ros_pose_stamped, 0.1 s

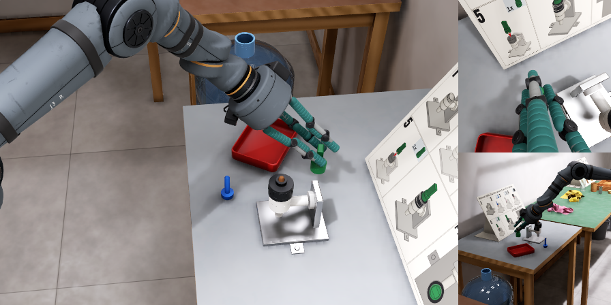R 740 198 92, 70 -17 -69, 13 -92 36, 25. Camera 485 -597 936, 7 69 -72, 99 -11 -1
pose: {position: {x: 0.7403, y: 0.1984, z: 0.0924}, orientation: {x: 0.910, y: 0.130, z: 0.366, w: 0.146}}
gripper: {position: 0.0255}

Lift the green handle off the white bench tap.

pose: {position: {x: 0.7389, y: 0.1968, z: 0.0624}, orientation: {x: 0.911, y: 0.122, z: 0.365, w: 0.149}}
gripper: {position: 0.0161}
